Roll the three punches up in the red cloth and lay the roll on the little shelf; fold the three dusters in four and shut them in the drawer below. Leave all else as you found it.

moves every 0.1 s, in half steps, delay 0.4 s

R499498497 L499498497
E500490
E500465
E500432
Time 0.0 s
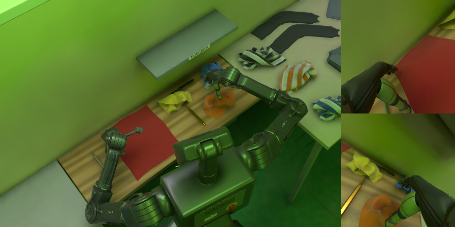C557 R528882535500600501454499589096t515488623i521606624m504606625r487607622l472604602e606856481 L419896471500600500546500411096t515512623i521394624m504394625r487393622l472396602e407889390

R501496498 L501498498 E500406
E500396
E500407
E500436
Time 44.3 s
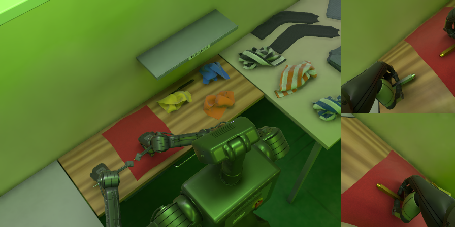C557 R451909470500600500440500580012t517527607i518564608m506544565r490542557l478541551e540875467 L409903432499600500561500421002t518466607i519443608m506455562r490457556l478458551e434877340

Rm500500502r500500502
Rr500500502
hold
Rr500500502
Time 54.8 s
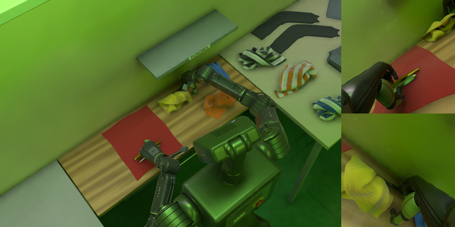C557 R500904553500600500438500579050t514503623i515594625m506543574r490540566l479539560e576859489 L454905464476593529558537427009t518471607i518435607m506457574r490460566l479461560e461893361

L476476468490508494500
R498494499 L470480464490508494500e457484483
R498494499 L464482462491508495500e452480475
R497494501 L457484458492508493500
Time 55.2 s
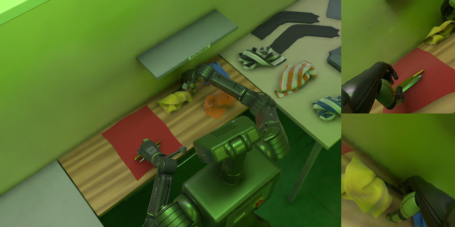C557 R499902553500600500438500579054t516499625i516594625m506543574r490540566l479539560e576859489 L453898460480594527555533423009t518471607i518435607m506457574r490460566l479461560e456891360

R496494503 L456486457492510493500
R496496503 L455490458491508495500
R496496503 L457494462493506496500
R496496503 L465494469496506495500
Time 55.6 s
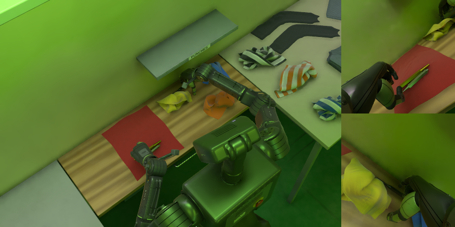C557 R499901553500600500438500579054t515500625i516594625m506543574r490540566l479539560e576858489 L446894452485597521551526418009t518471607i518435607m506457574r490460566l479461560e447888354

L473496475497504498500
L485498487498502499500
L496498495
hold
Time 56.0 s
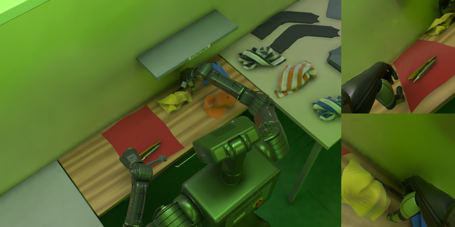C557 R498901554500600500438500579054t515500625i516594625m506543574r490540566l479539560e574858490 L437892444490598517547519414009t518471607i518435607m506457574r490460566l479461560e440883346

hold
hold
R501502498
R501506498
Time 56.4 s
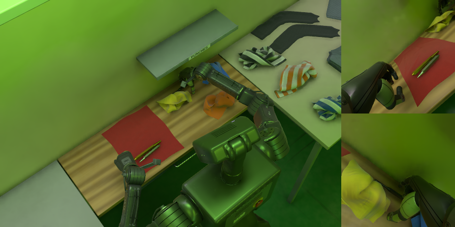C557 R498901555500600500438500579054t515500625i516594625m506543574r490540566l479539560e574858490 L434892442492598516546518413009t518471607i518435607m506457574r490460566l479461560e438881344

R500510496
R500512496
R503512495
R505508491
R507502488
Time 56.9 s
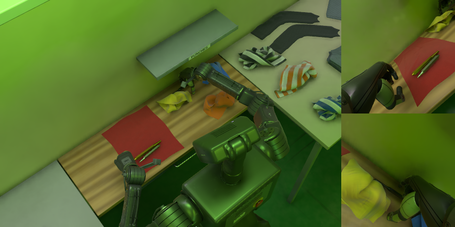C557 R498902555500600500438500579054t515500625i516594625m506543574r490540566l479539560e574858489 L434892442492598516546518413009t518471607i518435607m506457574r490460566l479461560e438881344

R510498487
R511496485
R511498485
R510498487
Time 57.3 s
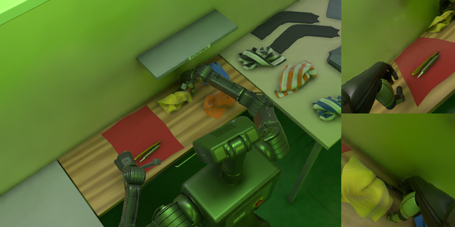C557 R499905553500600500438500579054t515500625i516594625m506543574r490540566l479539560e575860489 L434892442492598516546518413009t518471607i518435607m506457574r490460566l479461560e438881344

R509498489i499499500
R508498491
R505498491
hold
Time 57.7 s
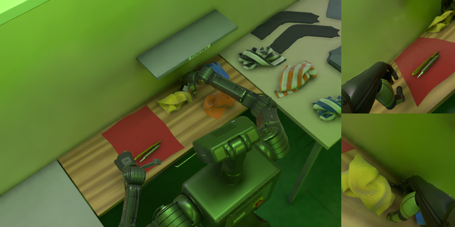C557 R501905551500600500438500579054t515500625i516595625m506543574r490540566l479539560e579860488 L434892442492598516546518413009t518471607i518435607m506457574r490460566l479461560e438881344

hold
R501498498
hold
hold
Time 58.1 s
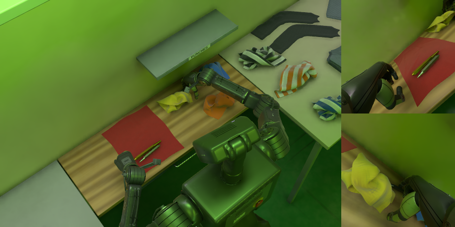C557 R502905549500600500438500579054t515500625i515595625m506543574r490540566l479539560e580860487 L434892442492598516546518413009t518471607i518435607m506457574r490460566l479461560e438881344

hold
Ri501498501
R503500499
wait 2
Ri500499500
hold
Rt501505498i500502499
R497496501t501509492
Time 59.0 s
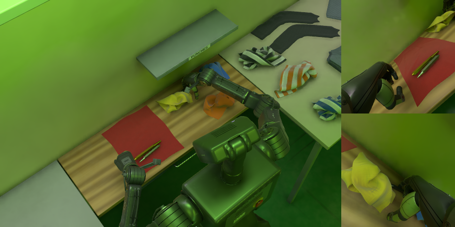C557 R502905549500600500438500579054t515500625i515594626m506543574r490540566l479539560e581860487 L434892442492598516546518413009t518471607i518435607m506457574r490460566l479461560e438882344

R496496503t500511487
R495496504t500511484
R495496504t501511489
R494496506t501512494
R494496506t500501499i500491501
R494496506t500501500i500494499
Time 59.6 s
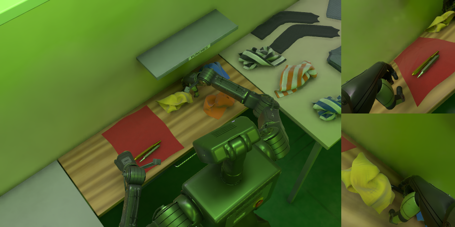C557 R502905550500600500438500579043t516511615i515595625m506543574r490540566l479539560e580860488 L434892442492598516546518413009t518471607i518435607m506457574r490460566l479461560e438881344

R494496506t500502500i499488488
R494498506t500503499i500489482
R495496504i501491485
R495496504i502491494
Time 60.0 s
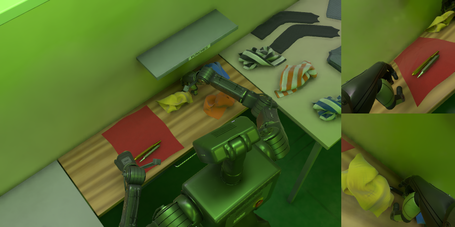C557 R500905552500600500438500579032t517520607i515591626m506543574r490540566l479539560e577860488 L434892442492598516546518413009t518471607i518435607m506457574r490460566l479461560e438881344

R494496506i501491499
R494496506t500497501i501495500
R496496507t500498500i500499499
R497498505t500502499i500497498m500500499r500500499l500500499
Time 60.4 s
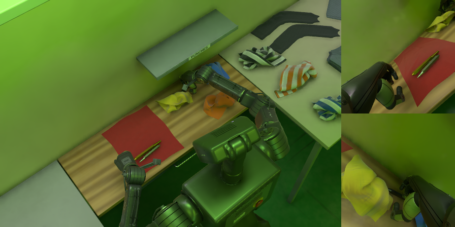C557 R499905553500600500438500579022t516523606i516577608m506543574r490540566l479539560e575859489 L434892442492598516546518413009t518471607i518435607m506457574r490460566l479461560e438881344

R496498503t500501500i500499500m500500501r499500500l501500500
R497496501t500503499i500496499m500500499r500500499l500500499
Rt501502500i500500501m500500501r500500501l500500501
Rt500503500i500498500m500501500r501500500l500500499
